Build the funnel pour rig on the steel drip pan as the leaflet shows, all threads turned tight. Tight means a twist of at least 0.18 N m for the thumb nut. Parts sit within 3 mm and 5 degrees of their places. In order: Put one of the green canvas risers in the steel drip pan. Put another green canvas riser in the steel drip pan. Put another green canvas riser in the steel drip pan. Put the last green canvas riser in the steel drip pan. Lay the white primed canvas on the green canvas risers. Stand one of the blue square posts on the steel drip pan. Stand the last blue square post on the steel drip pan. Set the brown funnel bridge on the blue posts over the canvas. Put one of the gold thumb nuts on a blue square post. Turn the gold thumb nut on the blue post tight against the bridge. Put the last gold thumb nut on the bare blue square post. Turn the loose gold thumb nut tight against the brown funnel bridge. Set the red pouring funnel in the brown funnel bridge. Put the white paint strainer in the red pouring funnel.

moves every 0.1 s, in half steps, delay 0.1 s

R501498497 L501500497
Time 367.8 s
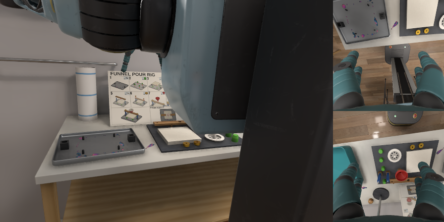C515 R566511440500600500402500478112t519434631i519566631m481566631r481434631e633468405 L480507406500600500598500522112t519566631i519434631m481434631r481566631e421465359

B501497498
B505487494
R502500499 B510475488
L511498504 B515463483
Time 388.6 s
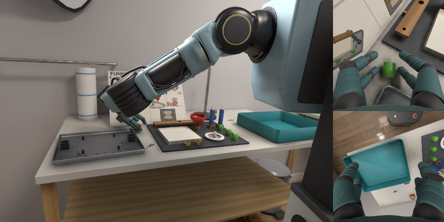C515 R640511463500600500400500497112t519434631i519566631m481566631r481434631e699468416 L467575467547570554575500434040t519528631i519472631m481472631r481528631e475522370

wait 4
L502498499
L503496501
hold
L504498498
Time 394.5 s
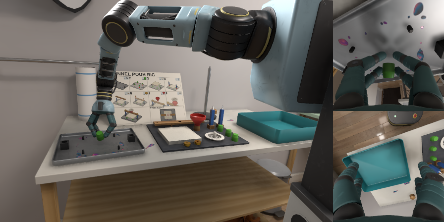C515 R640511463500600500400500497112t519434631i519566631m481566631r481434631e699468415 L437573426501594466600500502012t519516630i519487629m481481630r481519631e467477389

Lt500491497i500512495m500518493r500481493
Lm500518493
Lt500498499i500504498
L503502497503500501500t500503501i500497501m500511496r500489496
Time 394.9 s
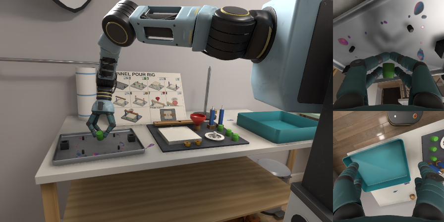C515 R640511463500600500400500497112t519434631i519566631m481566631r481434631e699468416 L437573425501594466600500502000t519509627i519496626m481482630r481518631e467477389

L503508497506500499500t500508503i500489504m500503499r500497499
L503514497i500491504m500504499r500496499
L501516497t500499500i500500501m500512496r500488496
L501516497t500492497i500511496m500519493r500481493
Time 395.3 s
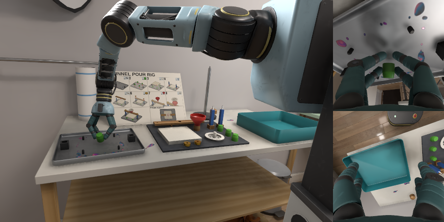C515 R640511463500600500400500497112t519434631i519566631m481566631r481434631e699468416 L437576425501595468600500502011t519515630i519488629m481481631r481519631e467478389

L502512499i500511495
L502506499m500518493
L501502497501500502500t500507504i500488505m500502501r500497501
Li500488505
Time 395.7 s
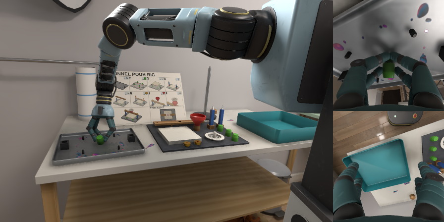C515 R640511463500600500400500497112t519434631i519566631m481566631r481434631e699468416 L437577425501595469600500502000t519509628i519494627m481481631r481519631e468478390

Lt500508503m500503500r500496500
Lt500508503i500494502m500505500r500495499
Lt500511502i500491502m500503499r500497498
L503502497t500524502i500479502m500491499r500508499
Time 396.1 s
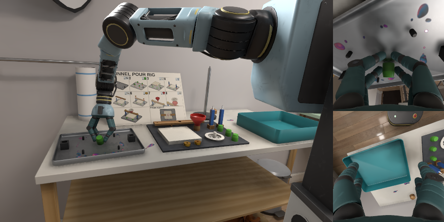C515 R640511463500600500400500497112t519434631i519566631m481566631r481434631e699468416 L437577426500595469600500502009t518512630i519487630m481481632r481520632e467478390

Lt500526501i500476501m500489498r500510498
Lt500525501i500477501m500489499r500510499
Lt500517500i500483500m500495500r500505500
Li500490500m500500501r500501500
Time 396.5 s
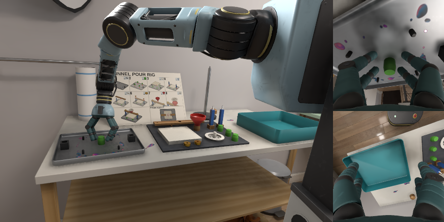C515 R640511463500600500400500497112t519434631i519566631m481566631r481434631e699468416 L437577426500595469600500502053t518536631i519467631m481470631r481529631e467478390

Lt500490499i500514498m500515497r500486497
Lt500474495i500535490m500531489r500469489
Lt500462489i500549478m500543477r500458478
Lt500499501i500494501m500489502r500511502
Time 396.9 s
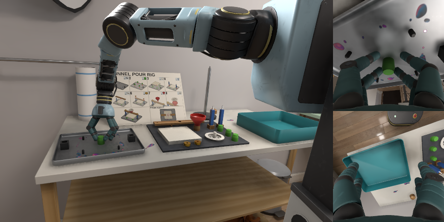C515 R640511463500600500400500497112t519434631i519566631m481566631r481434631e699468416 L437577425501595469600500502005t518515627i519494624m481483628r481517628e467478390

Li500477507m500485503r500515503
Lm500482503r500517503
Lt500510503m500490502r500510502
Lt501510502i500492502m500498501r500502501
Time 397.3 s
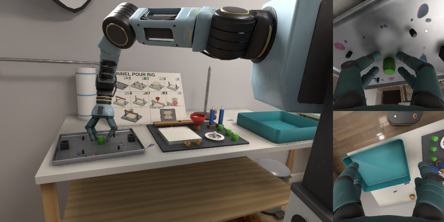C515 R640511463500600500400500497112t519434631i519566631m481566631r481434631e699468416 L437577426500595469600500502031t518523630i519476630m481468631r481532631e467478390

Lt501510502i500493502m500502500r500498500
Lt501510502i500494502r500497500
Lt500510501i500493501
Lt500510501
Lm500501500
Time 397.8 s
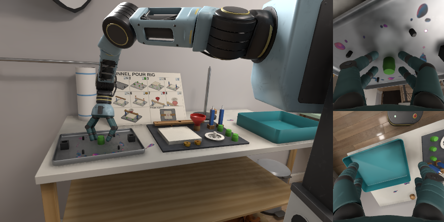C515 R640511463500600500400500497112t519434631i519566631m481566631r481434631e699468416 L437577426500595469600500502040t519529631i519473631m481470631r481529631e467478390

Lt500508501i500493501
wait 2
L499496483509500500500
L502494471522500499500t500506501
L515496474529504496500t500501501i500499500e474592341
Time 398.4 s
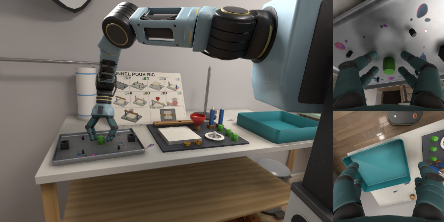C515 R640512463500600500400500497112t519434631i519566631m481566631r481434631e699468416 L436576424500596472600501503051t519535632i519468632m481471631r481529631e465478382

L518498477530502498500t500495500i500503500e497640340
L508494474529500502500t500494499i500504499e520638367
L496490467528496505500t500495499
L495492469526496504500
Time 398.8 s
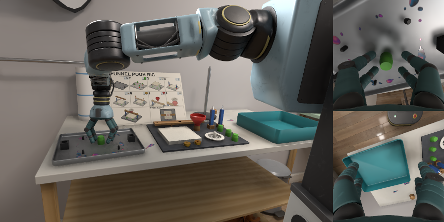C515 R640511462500600500400500497112t519434631i519566631m481566631r481434631e699468416 L438576420501600493600499501044t519530631i519470631m481471631r481529631e466500356

L497494477517498504500i500501500
hold
L499498494503500501500
hold
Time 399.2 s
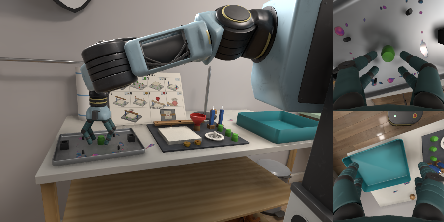C515 R640511463500600500400500497112t519434631i519566631m481566631r481434631e699468416 L437575418500600500600500502043t519530631i519471631m481471631r481529631e469504349

hold
Lt500493500i500507500m500508500r500492500
Lt500488500i500512500m500513500r500487500
Lt500488500i500512500
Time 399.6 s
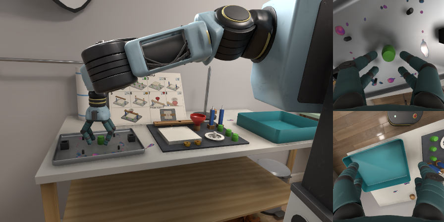C515 R640511463500600500400500497112t519434631i519566631m481566631r481434631e699468416 L437575417500600500600500502036t519526631i519474631m481474631r481526631e469505349

Lt500495499i500508498m500509498r500491498
Lt500485494i500524490m500523490r500477490
Lt500475487i500538478m500535478r500465478
Lt500473485i500540475m500533477r500467477
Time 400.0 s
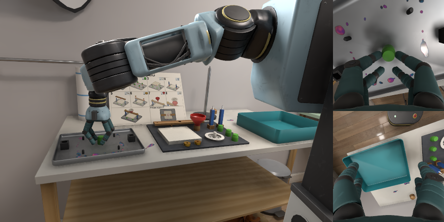C515 R640511463500600500400500497112t519434631i519566631m481566631r481434631e699468416 L437575417500600500600500502021t519518631i519481631m481493627r481507627e469505349

Lt500473487m500525483r500475483
Lt500475488i500539476m500524484r500476484
Li500540476
Li500539476
hold
L499494498t500476489i500538478m500523485r500477485
L487478499r500478485
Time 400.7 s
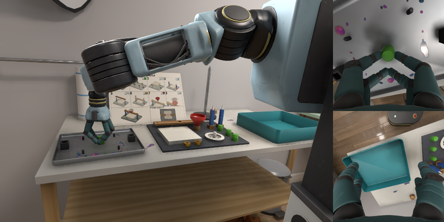C515 R640511463500600500400500497112t519434631i519566631m481566631r481434631e699468416 L437575417500600500600500502019t519517630i519481631m481495626r481505626e469504349

L466462502t500477489i500537478m500522486r500478486
L432456508i500537479
L409462512
L411472511t500478490i500536480m500521487r500479487
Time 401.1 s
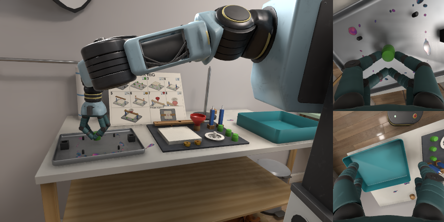C515 R640511463500600500400500497112t519434631i519566631m481566631r481434631e699468416 L429570418501600500600499502020t519517630i519481631m481495626r481505626e467501355

L429480507
L460486503
Li500535480m500520487r500480487
Lt500479491i500535481m500520488r500480488
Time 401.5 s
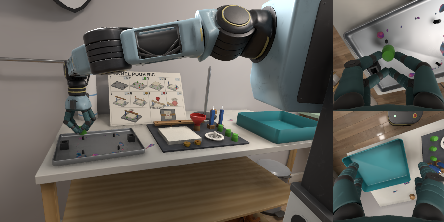C515 R640511463500600500400500497112t519434631i519566631m481566631r481434631e699468416 L417567420501600500600499502020t519517630i519481631m481495626r481505626e465496361

Lm500519488r500481488
L502498499i500534481
hold
hold
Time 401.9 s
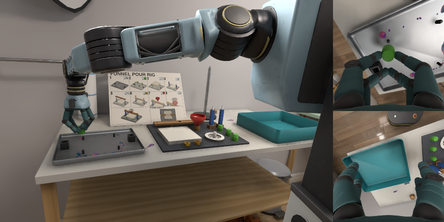C515 R640511463500600500400500497112t519434631i519566631m481566631r481434631e699468416 L417567420500600500600500502020t519517630i519481631m481495626r481505626e465496362

L502506510502500504500
L503516521502500505500t500480492i500533482m500518489r500482489
L503520521502500505500
L502520510
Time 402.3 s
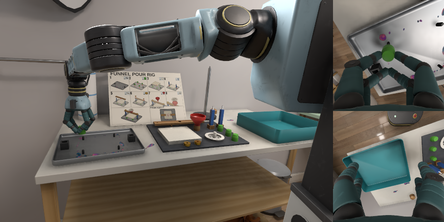C515 R640511463500600500400500497112t519434631i519566631m481566631r481434631e699468416 L417569423498600501600502502020t519517630i519481631m481495626r481505626e464494364

L503520501
L501520497
L501520497
L501518497t500480492i500532483m500517490r500483490
